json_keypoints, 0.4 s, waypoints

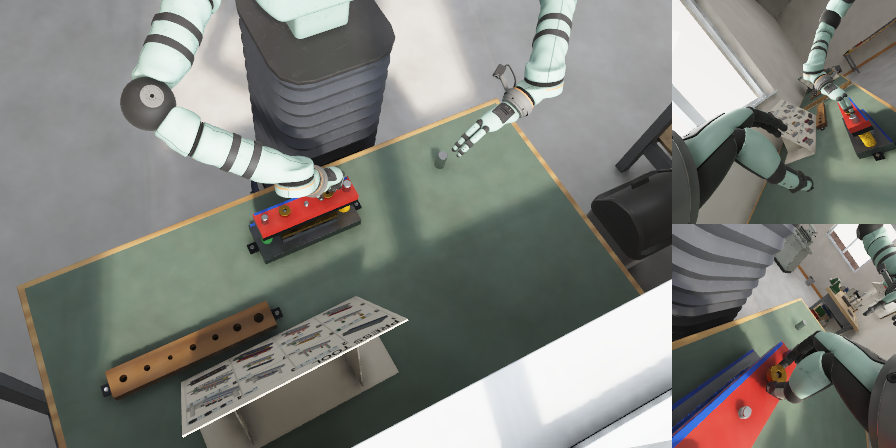R 377 -154 129, 0 -1 -100, -18 98 -1, 12, tips 12 22 104, 13 55 105, 5 37 53. L 456 125 254, 0 -53 -85, -37 79 -49, 69, tips 13 2 105, 20 -80 105, 5 -81 105. Base. Camera 929 -456 1229, -38 23 -89, 44 90 4
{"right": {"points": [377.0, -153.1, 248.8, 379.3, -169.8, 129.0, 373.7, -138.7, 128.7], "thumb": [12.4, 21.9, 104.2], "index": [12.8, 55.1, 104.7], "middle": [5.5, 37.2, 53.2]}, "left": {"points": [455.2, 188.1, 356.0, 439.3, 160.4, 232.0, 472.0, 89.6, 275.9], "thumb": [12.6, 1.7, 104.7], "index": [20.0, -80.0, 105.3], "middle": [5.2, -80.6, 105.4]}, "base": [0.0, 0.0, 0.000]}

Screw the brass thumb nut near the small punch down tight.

{"right": {"points": [377.1, -153.2, 248.3, 371.5, -162.3, 128.4, 380.6, -144.5, 128.3], "thumb": [15.5, 38.2, 99.3], "index": [14.9, 40.6, 100.0], "middle": [5.5, 37.3, 53.1]}, "left": {"points": [455.5, 188.4, 355.6, 439.7, 160.7, 231.6, 472.4, 90.0, 275.4], "thumb": [12.4, 2.6, 104.9], "index": [20.0, -81.0, 105.4], "middle": [5.1, -80.4, 105.4]}}
